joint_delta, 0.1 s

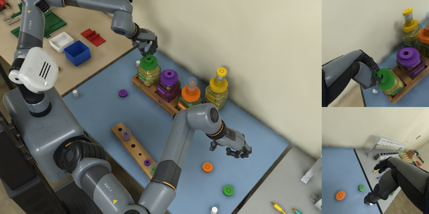R joints 131 113 -121 129 71 -85 82, 499 -420 251, -1 0 -100, 71 -70 -1, 85, tips 17 -4 124, 28 97 125, 6 98 124, -13 40 66. L joints 116 78 -100 107 -92 62 -125, 558 140 223, 0 -1 -100, -100 0 0, 18, tips 17 -28 124, 25 -62 125, 6 -63 125, -13 -42 59. Torso joints 550. Base. Camera -1 -706 1207, 35 47 -81, 81 -58 1

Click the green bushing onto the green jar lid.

Rt500500500i500499500m500500500r500500499 L499498499501497498504485t501495499i500502499m500503499r500500500 B500500500
